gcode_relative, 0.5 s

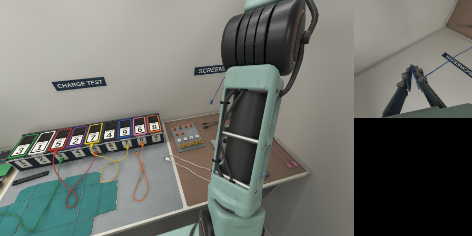R 600 -421 687, 69 -52 -50, -25 48 -84, 11. Base. Camera 2 114 699, 73 -19 -65, -25 -97 0

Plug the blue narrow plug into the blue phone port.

G91 G1 X-16.7 Y10.0 Z37.8 A-2.1 B-2.6 C0.1 S0.0
